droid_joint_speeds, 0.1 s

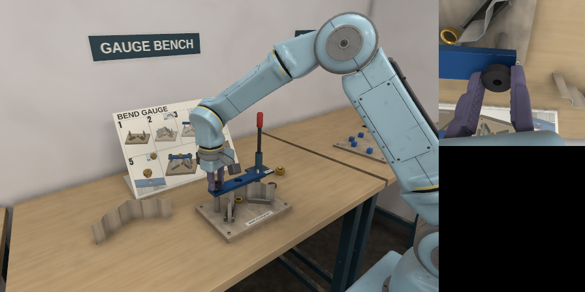R joints -17 30 13 98 -25 63 -1, 520 226 115, 0 0 -100, -29 96 0, 29. Torso joints 474. Camera -10 550 492, 77 -51 -39, -56 -83 -3

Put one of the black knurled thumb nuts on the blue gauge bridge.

[-0.33, 0.01, -0.53, -0.06, 0.35, 0.01, 1.86, 1.00, 0.000]
